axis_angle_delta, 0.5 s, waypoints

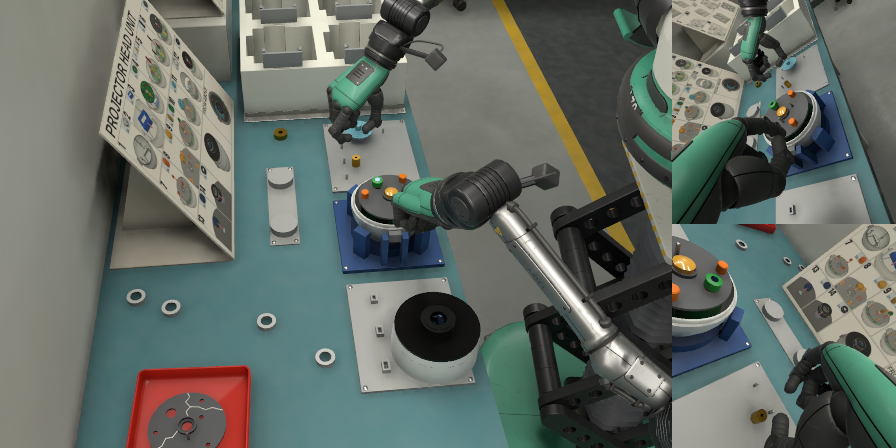R 510 -159 867, 0 0 -100, 78 63 0, 12, tips 17 28 106, 17 66 108, 6 44 74, -10 40 66, -21 40 59. L 403 138 928, 4 -4 -100, -43 90 -6, 0, tips 33 -78 95, 29 -109 122, 5 -40 64, -10 -37 59, -22 -38 55. Base. Camera 502 860 1672, 3 -71 -71, -100 -4 0

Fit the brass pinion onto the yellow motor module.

right position: 0.0 -0.1 -5.3; rotation: -0.45 -0.88 -0.17 0.2; thumb: 0.0 0.0 0.0; index: 0.0 0.0 0.0; middle: 0.0 -0.1 0.0; ring: 0.0 0.0 0.0; little: 0.0 -0.1 0.1
left position: 0.0 0.0 0.0; rotation: 0.67 0.74 -0.01 0.2; thumb: 0.0 -0.1 0.0; index: 0.0 0.0 0.0; middle: 0.0 0.1 0.1; ring: 0.0 0.0 0.0; little: 0.0 0.0 0.0
base: 0.0 0.0 0.0
